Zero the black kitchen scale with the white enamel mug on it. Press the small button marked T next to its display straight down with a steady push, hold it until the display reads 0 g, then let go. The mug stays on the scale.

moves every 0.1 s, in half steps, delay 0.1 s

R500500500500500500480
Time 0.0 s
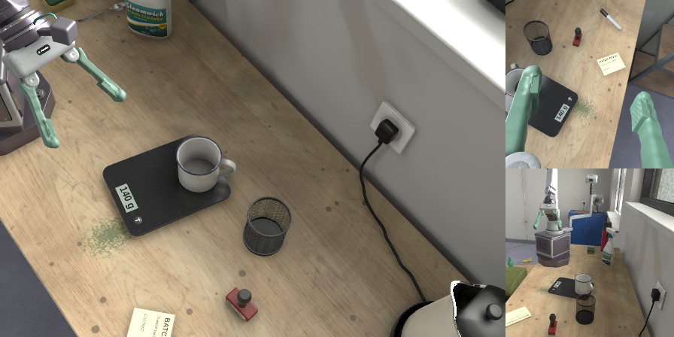C559 R465663360554569452431504428100

R502512501504500501500
R504530501509500505461
R505550504512498508500
R509564505516498509500
R508572507518498510480
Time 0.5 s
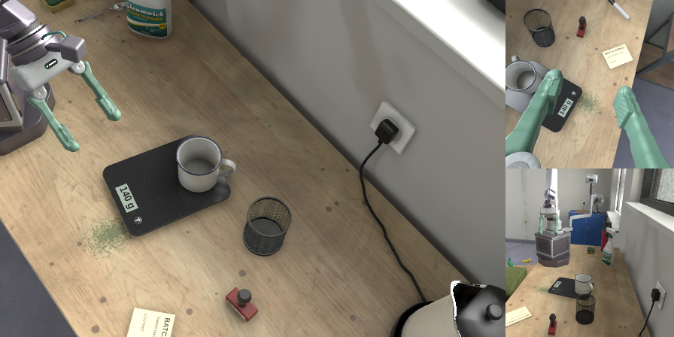C559 R466674361550576459431507428060

R510582507518498510500
R511594505519500512470
R511600505521500513500
R510600507519502512470
R508600507515504513500
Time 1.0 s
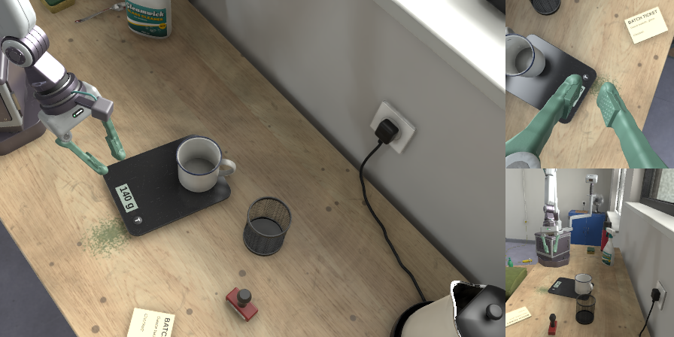C559 R469700362541587475430513430010

R509600505515504513500
R508596502513504512500
R507586504509504513500
R505566504505502510500
R504542501504502507500
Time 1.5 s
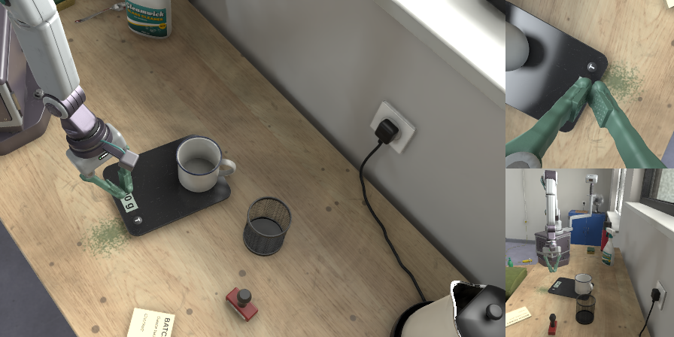C559 R471725363530594483426511433000

R502522501
hold
hold
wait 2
R511510493
R520522487
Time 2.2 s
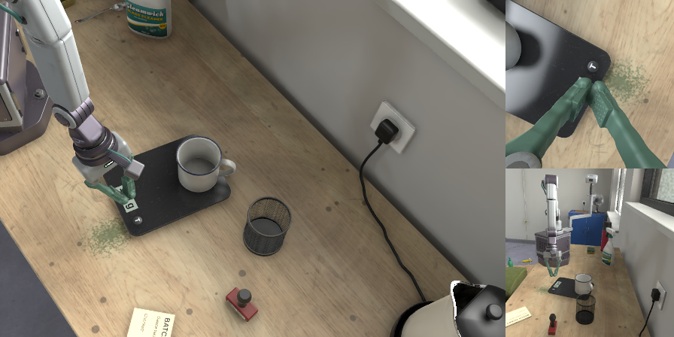C559 R471728363528594483426510434000

R525532485
R525536485
R522538488
R516538490
R510530495
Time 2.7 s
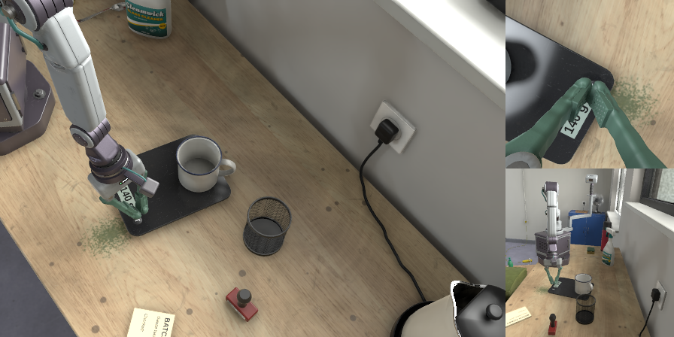C559 R478737359528595483426510434000

R503520497
R500514500
R500514500502500499500
R502510501
R500508500500500500500
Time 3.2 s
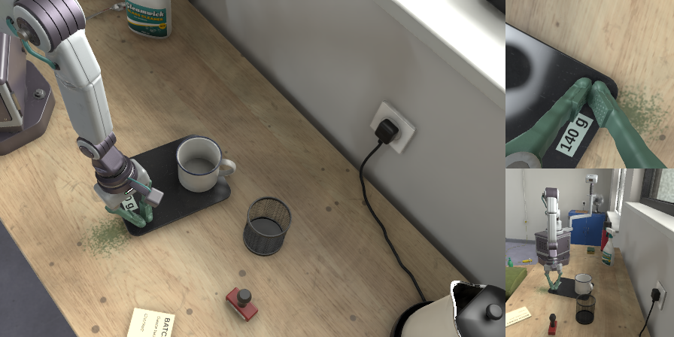C559 R478742359529595484426512434000

R500506500
hold
R500504500
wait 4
R500498500
R500494500
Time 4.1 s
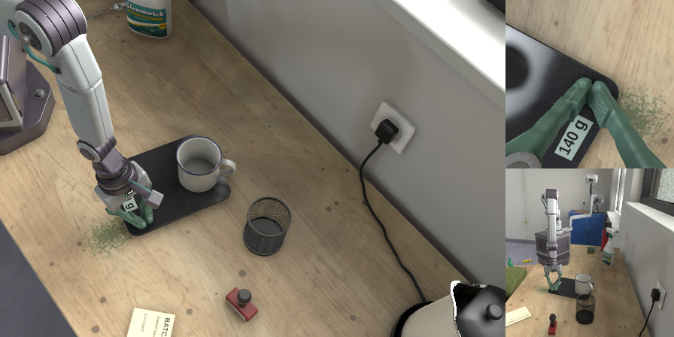C559 R479743359528595484426511434000

hold
hold
hold
hold
hold
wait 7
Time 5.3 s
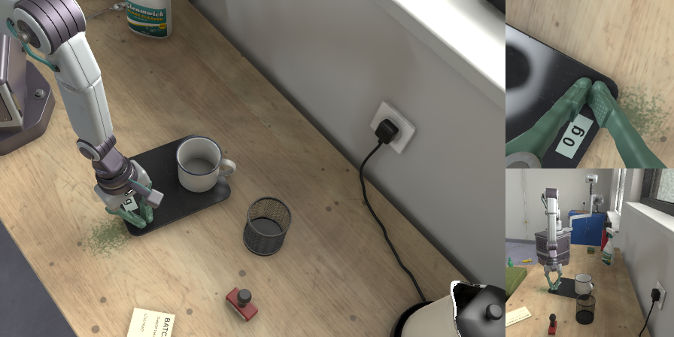C559 R479742359529594484426511434000

hold
R500482500
R498460501498500499533
R495440503498500501500
R493428504498500501540
R489424507498502501540
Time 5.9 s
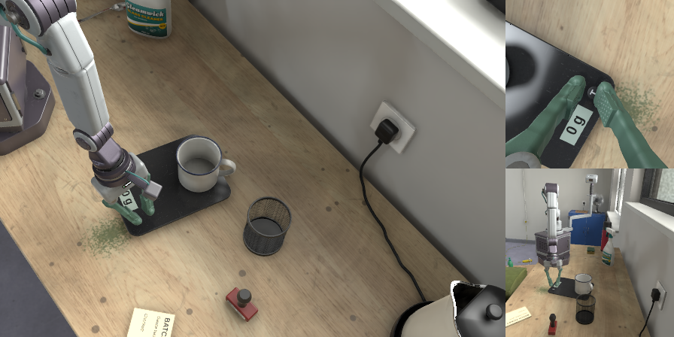C559 R478732359528594483426510434032

R486426511498502501540
R486438512499500502539
R486454511499500502500
R492474506
hold
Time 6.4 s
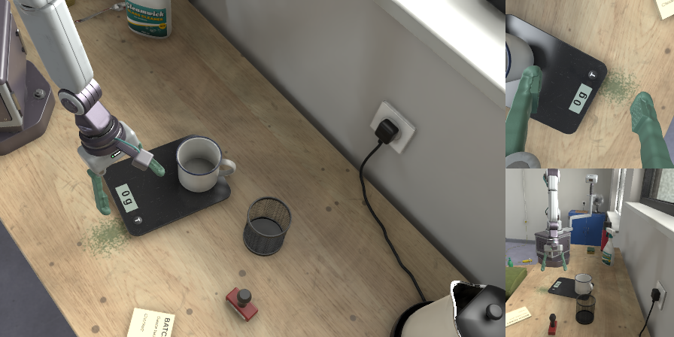C559 R475715362527594481425508434100

hold
hold
hold
hold
hold
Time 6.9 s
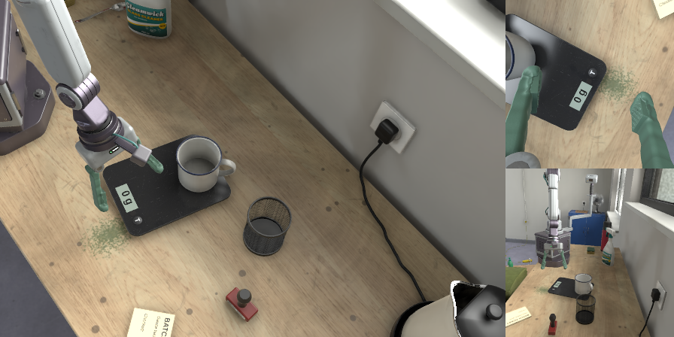C559 R475715362527594481425508434100

hold
hold
hold
hold
hold
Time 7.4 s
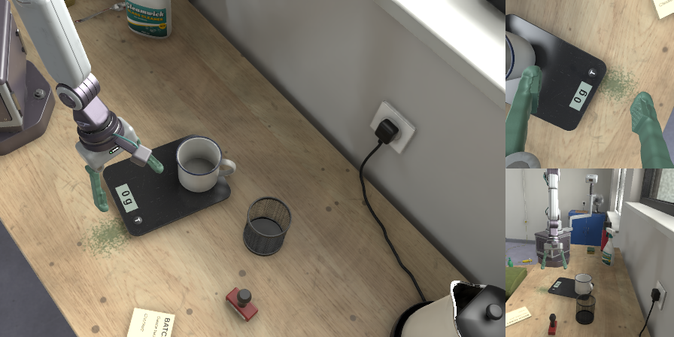C559 R475715362527594481425508434100

hold
hold
hold
hold
hold
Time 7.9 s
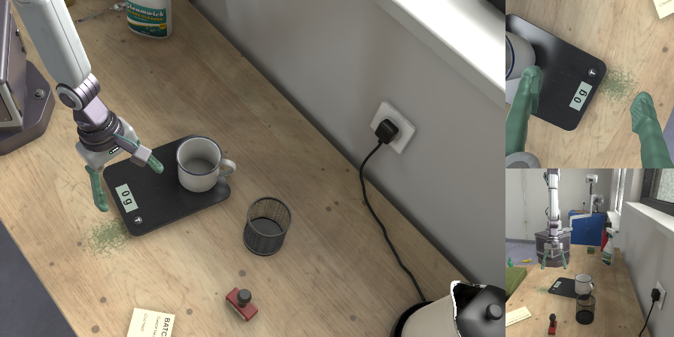C559 R475715362527594481425508434100

done
